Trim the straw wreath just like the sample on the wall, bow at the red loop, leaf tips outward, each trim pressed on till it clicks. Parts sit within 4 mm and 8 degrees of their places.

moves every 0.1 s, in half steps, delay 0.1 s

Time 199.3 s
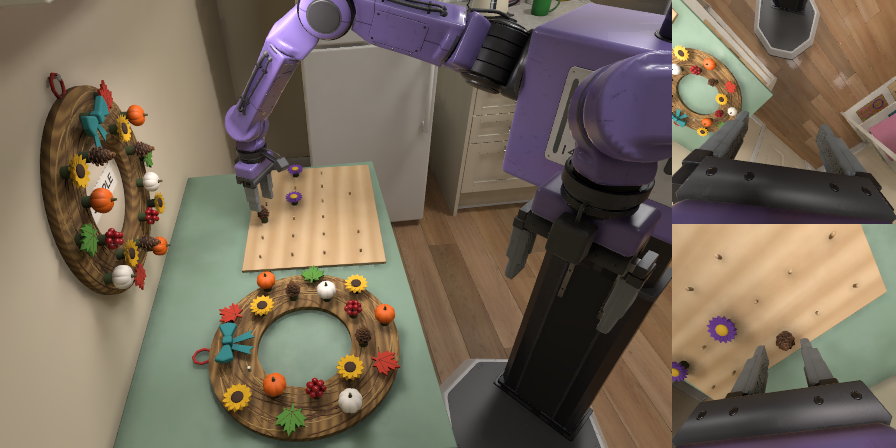C540 R447667472500600500459500409046e495547449 L558594331500600500568500426094e631524293

R500538500
R502524501
R503510499
hold
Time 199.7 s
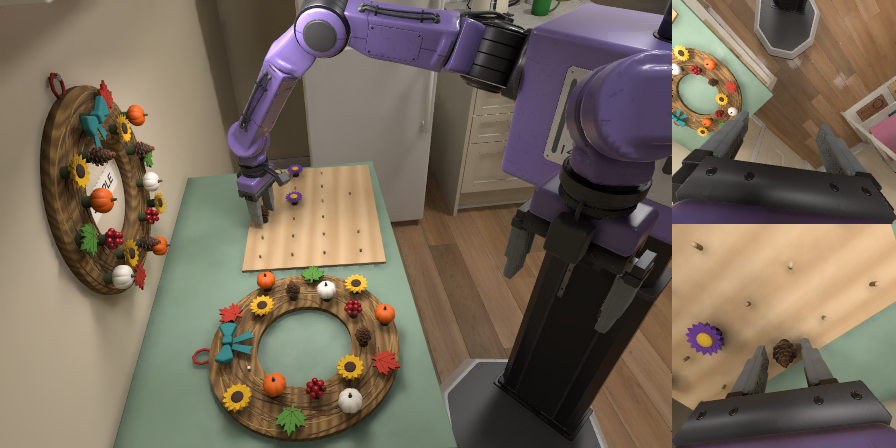C540 R447675472500600500459500409046e494554450 L557594331500600500568500426094e631524293

hold
hold
R498498499500500500460
R500496500500500500460
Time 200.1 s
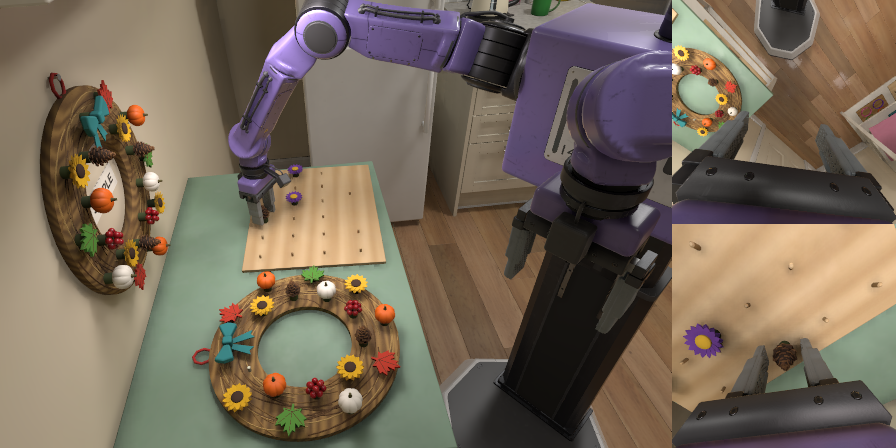C540 R447676472500600500459500409046e494554450 L557594331500600500568500426094e631524293

R500496500500500500460
R500498500500500500490
R500500500500500500490
R500500500500500500490
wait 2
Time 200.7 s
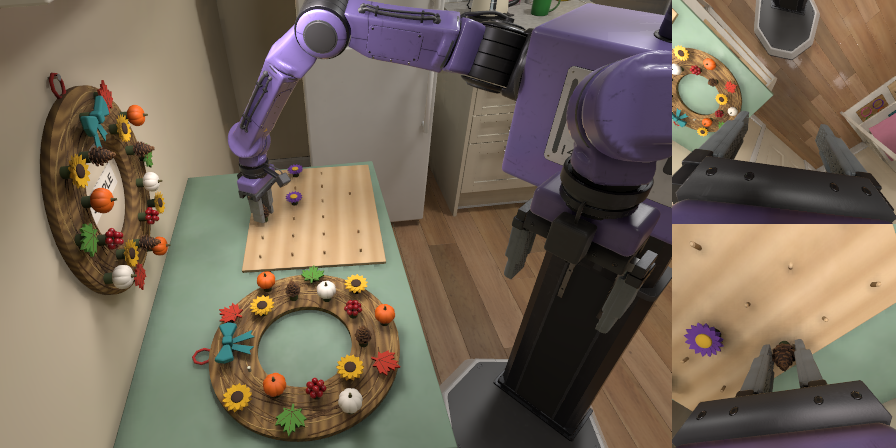C540 R447675472500600500459500409031e494554450 L557594331500600500568500426094e631524293

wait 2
R501470498
R500438496500502500500
R503408477500504500500
R506402454501508498500
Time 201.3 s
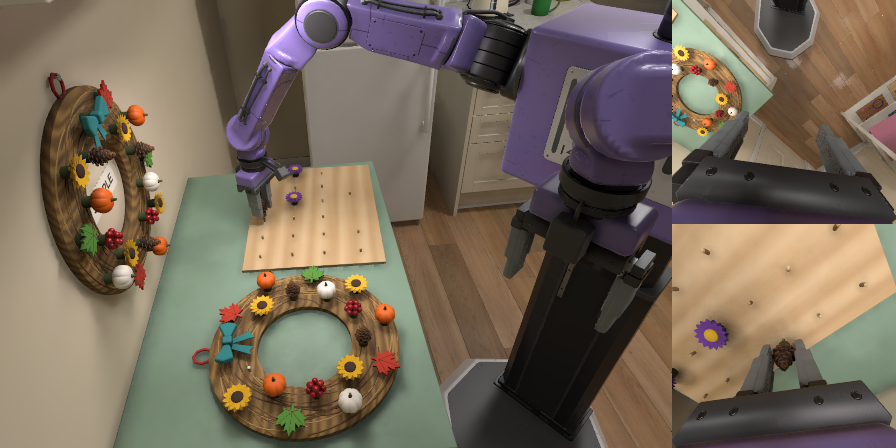C540 R447669471500600500458500409031e495550449 L557594331500600500568500426094e631524293

R510424417501512498500
R510456390501516498500
R511484371501516498500
R510496365500518500500
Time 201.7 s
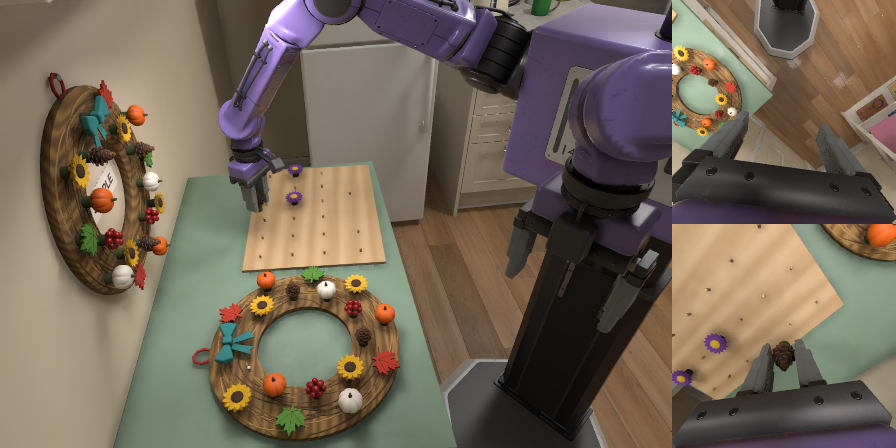C540 R448656456500600501451500413031e498537439 L558594331500600500568500426094e631524293

R511500363498518499500
R512500366498518499500
R513500367498518499500
R512500366500518500500e529510411
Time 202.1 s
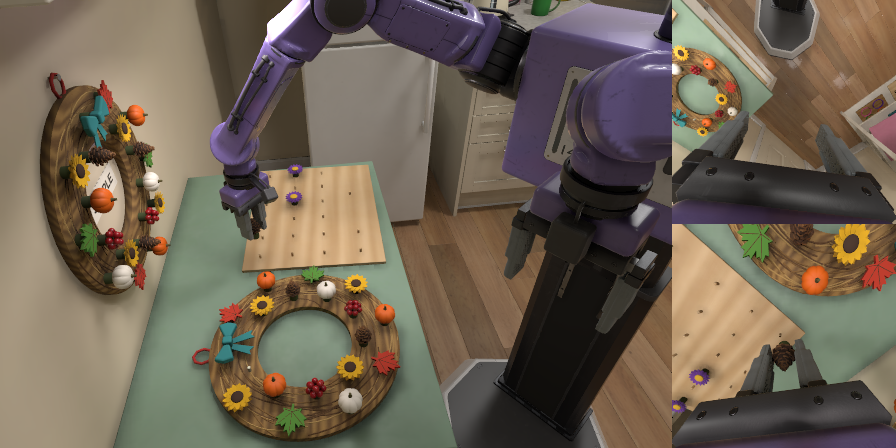C540 R449656431500600500441500419031e501536423 L557594331500600500568500426094e631524293

R512500366500518500500e532514413
R512500366500518500500e535518417
R512500364500518500500
R512500366499518502500
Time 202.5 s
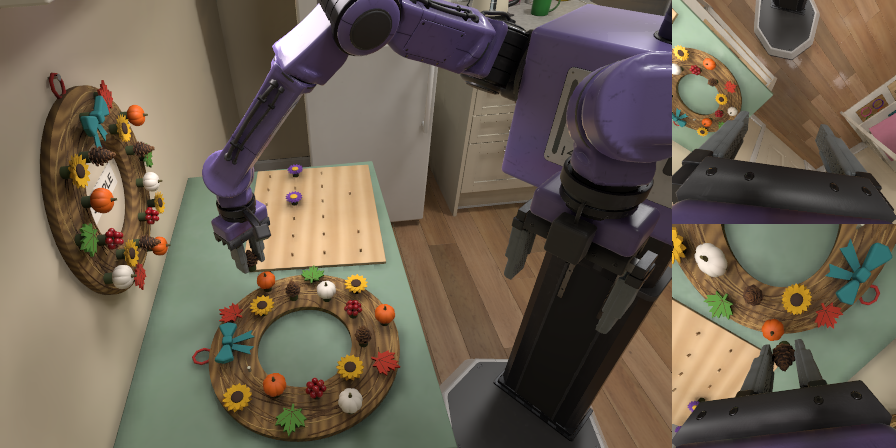C540 R451656407500600501432501426031e507538407 L557594331500600500568500426094e631524293

R512504366497518501500
R511506368497518501500
R512510366498518499500
R510510370500516500500
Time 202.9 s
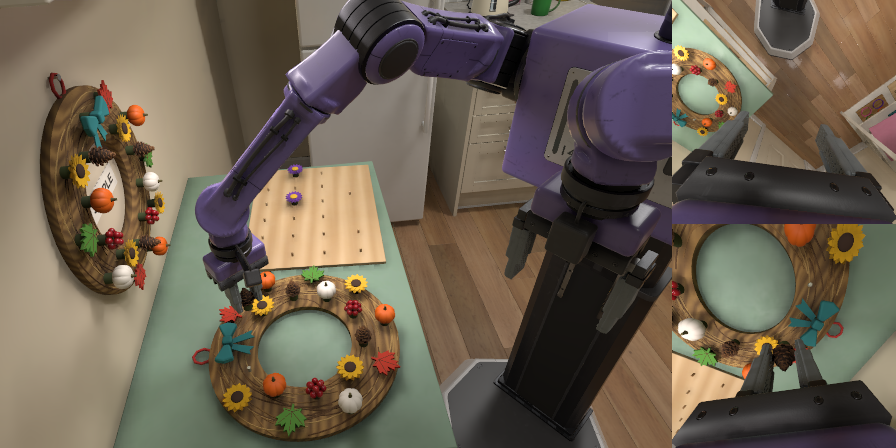C540 R453657382500600500424500435031e512543395 L558594331500600500568500426094e631524293

R508508389500514500500
R508504416499510502500
R505502453
R502500479497504501500
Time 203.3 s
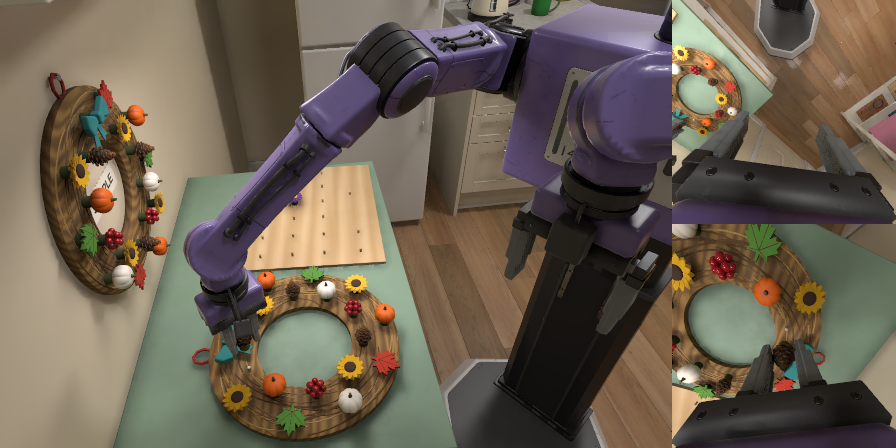C540 R454658363500600501419500441031e516552388 L557594331500600500568500426094e631524293

R500500496
hold
hold
hold
hold
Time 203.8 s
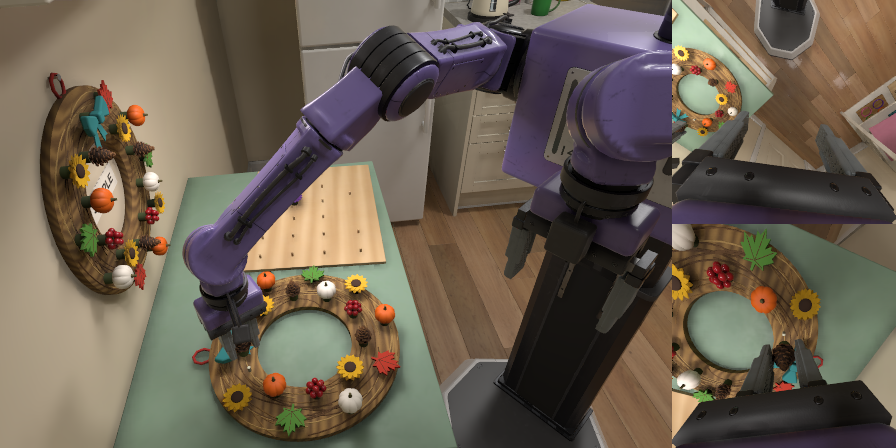C540 R454658362500600500418500442031e516553387 L557594331500600500568500426094e631524293

R499534502501500498500
R499564502502500496500
R499576502
R497558501
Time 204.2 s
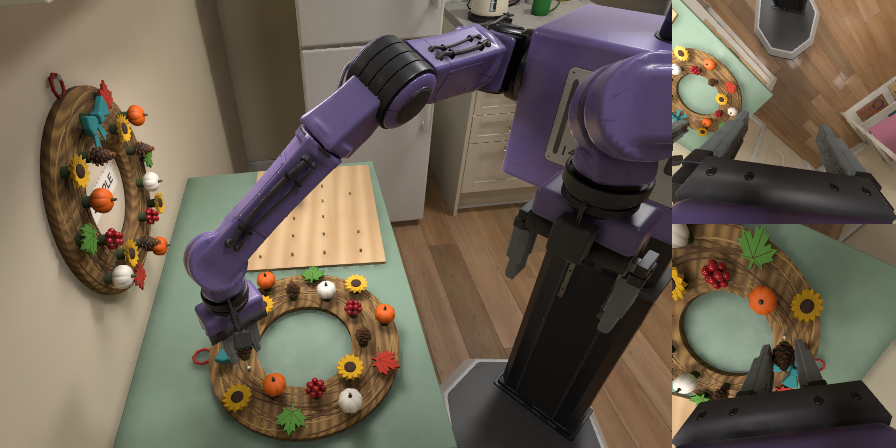C540 R454663362501600501418501442031e515557387 L558594331500600500568500426094e631524293

R500542500
R502530501
R502528501
hold
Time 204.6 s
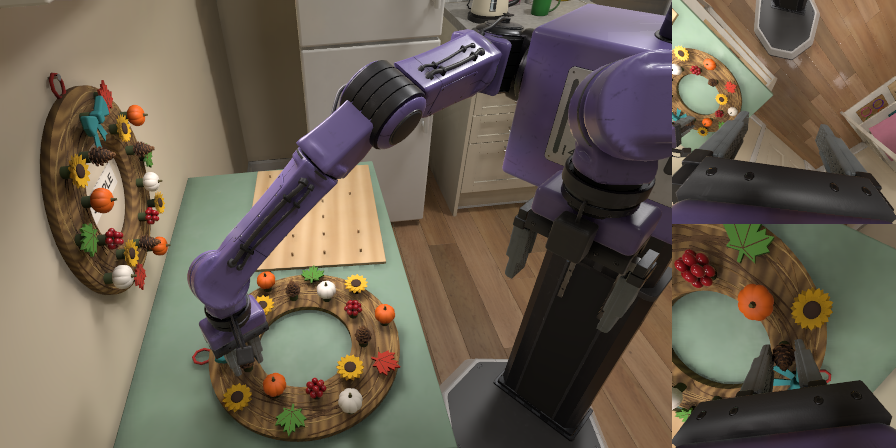C540 R454671362501600500418501442031e513564388 L558594331500600500568500426094e631524293

hold
hold
hold
hold
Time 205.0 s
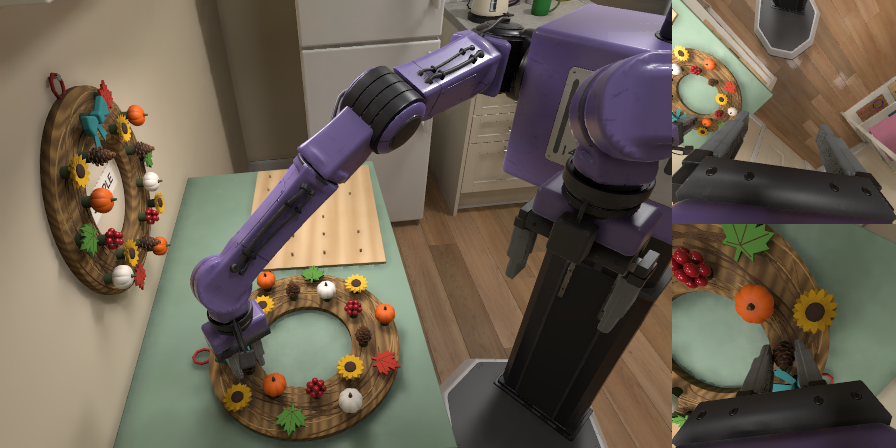C540 R454673362501600501418502442031e513565388 L558594331500600500568500426094e631524293

R498502499
R498496499
hold
R498494499
hold
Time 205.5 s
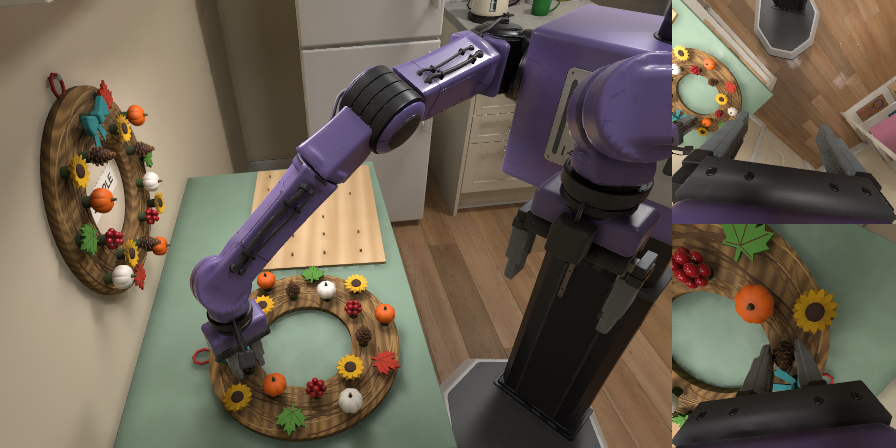C540 R454673362502600501418502442031e513565388 L557594331500600500568500426094e631524293

hold
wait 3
R500496500
R500496500500500500515
R500500500
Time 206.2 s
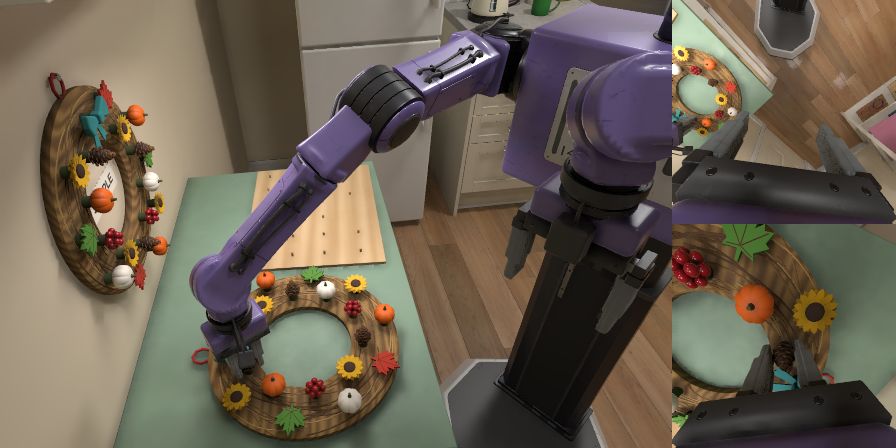C540 R454672362501600501418502442031e513565388 L557594331500600500568500426094e631524293

R500502500
hold
hold
hold
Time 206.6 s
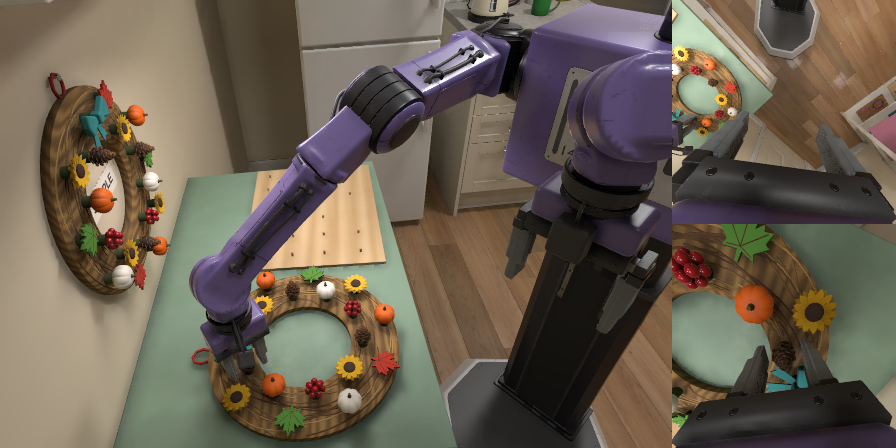C540 R454672362501600501418501442046e513565388 L558594331500600500568500426094e631524293

hold
hold
R502500501
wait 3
R500462500
R502424501e518438491
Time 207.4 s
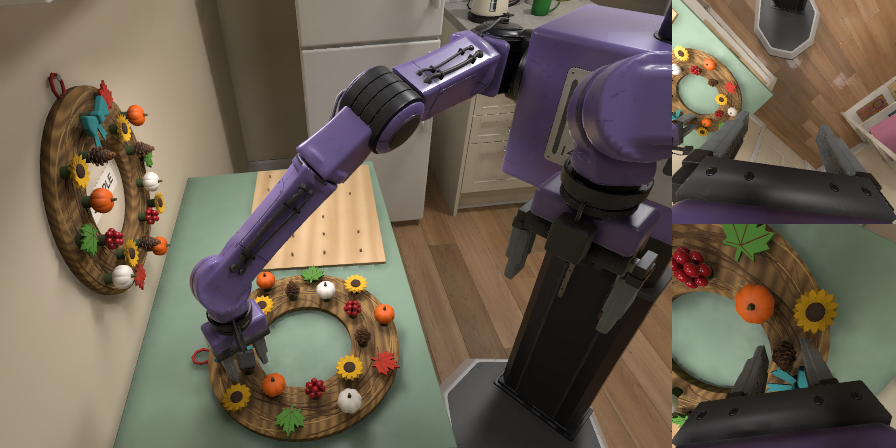C540 R454673362502600501418502442046e513565388 L558594331500600500568500426094e631524293

R509388505
R522380514
R546394533502500501500
R569422550502500501500
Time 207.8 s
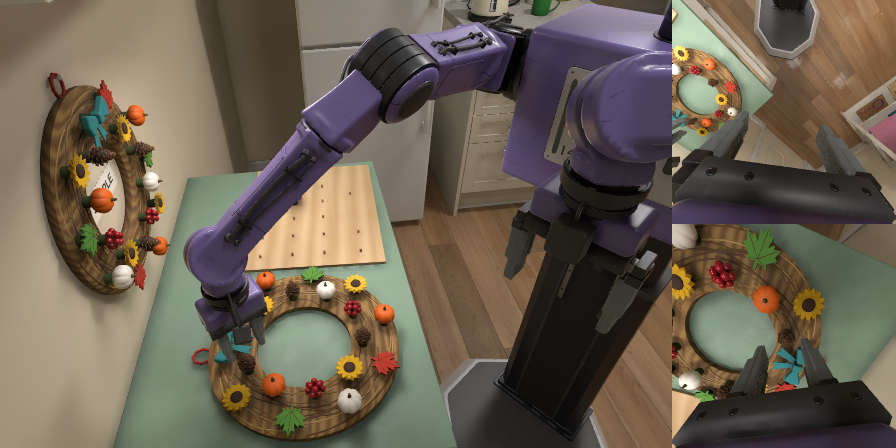C540 R455656363501600500418501442046e517550387 L557594331500600500568500426094e631524293

R577458556
R568482551500500500500
R544496532e516462513
R521500516e502480514
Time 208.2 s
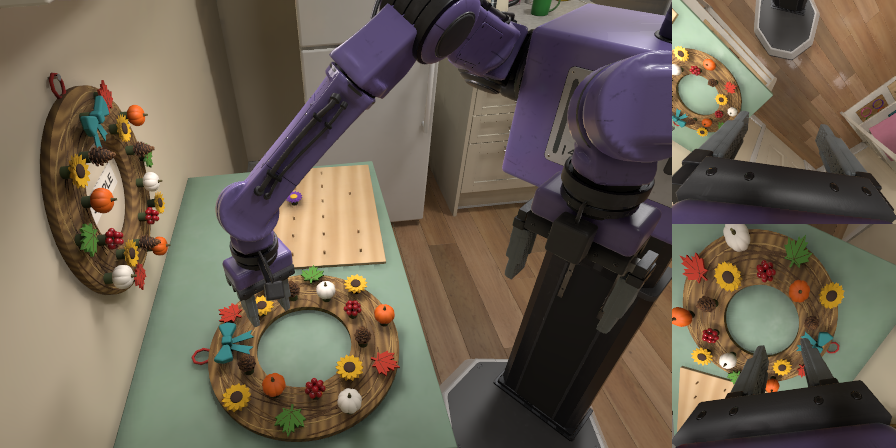C540 R468646371500600500418500442046e527533388 L558594331500600500568500426094e631524293

hold
hold
hold
hold
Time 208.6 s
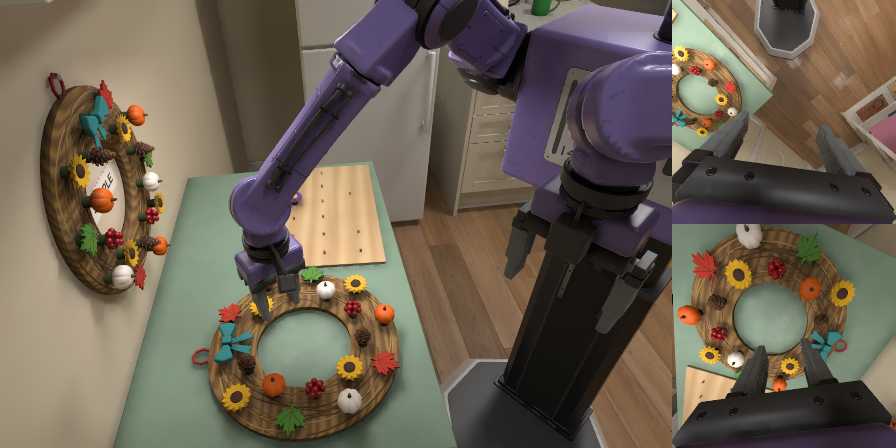C540 R470646373500600500418500442046e527531390 L557594331500600500568500426094e631524293

hold
hold
hold
hold
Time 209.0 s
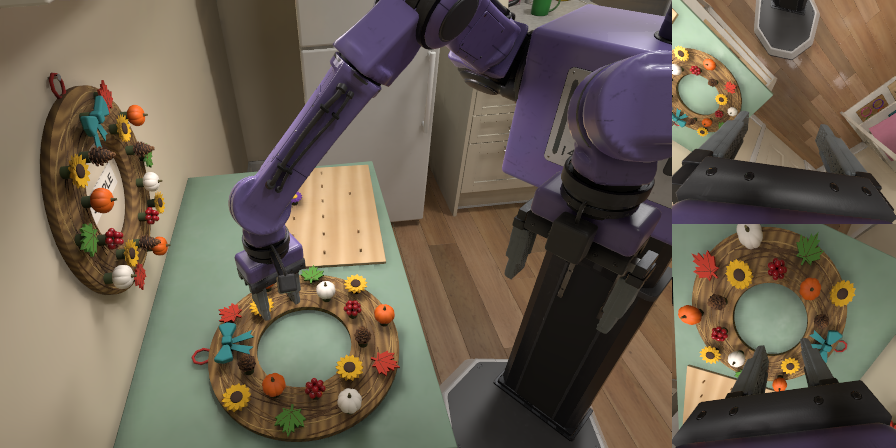C540 R470646373500600500418500442046e527531390 L558594331500600500568500426094e631524293

hold
hold
hold
hold
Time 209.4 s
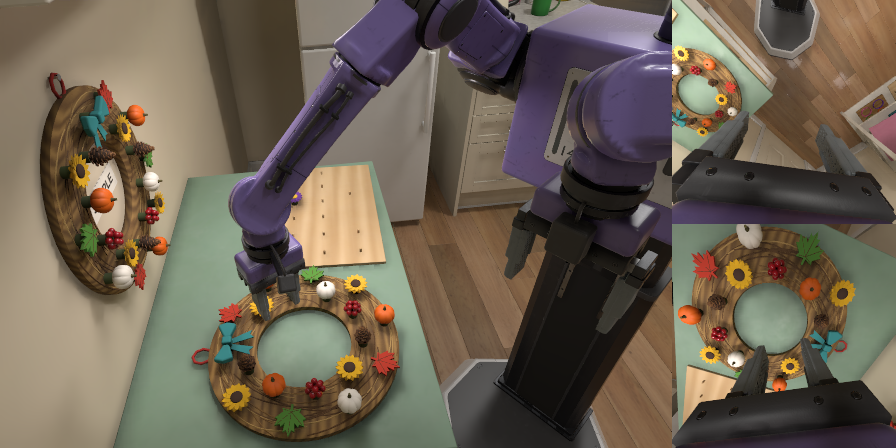C540 R470646373500600500418500442046e527531390 L558594331500600500568500426094e631524293

hold
hold
hold
hold
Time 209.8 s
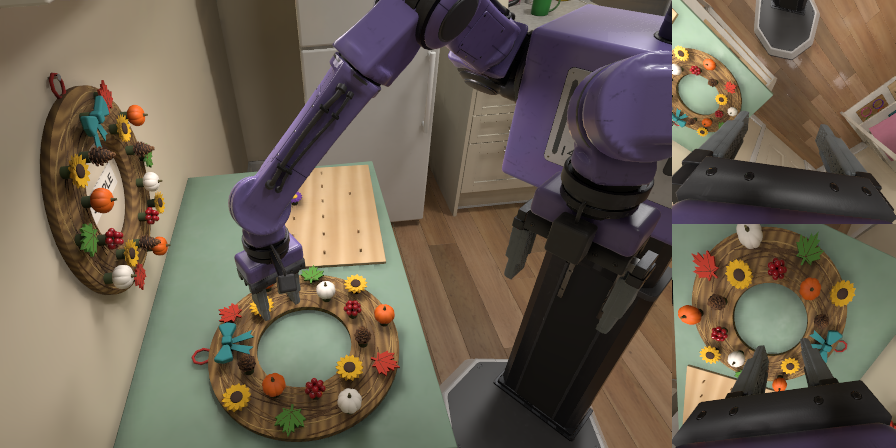C540 R470646373500600500418500442046e527531390 L558594331500600500568500426094e631524293

done
